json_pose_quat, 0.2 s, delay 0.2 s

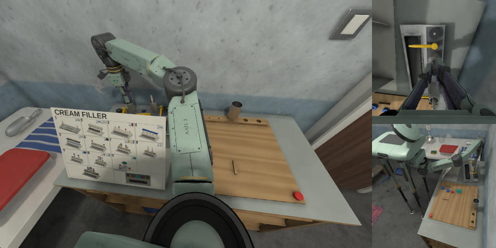R 715 416 944, 0 0 -100, 97 25 0, 7. Base. Head 11 47. Camera 234 15 1341, 67 13 -73, 19 -98 0
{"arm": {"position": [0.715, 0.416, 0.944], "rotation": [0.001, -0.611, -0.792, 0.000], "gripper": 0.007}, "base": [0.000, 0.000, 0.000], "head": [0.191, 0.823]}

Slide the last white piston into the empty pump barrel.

{"arm": {"rotation": [0.001, -0.611, -0.792, -0.001], "gripper": 0.019}}
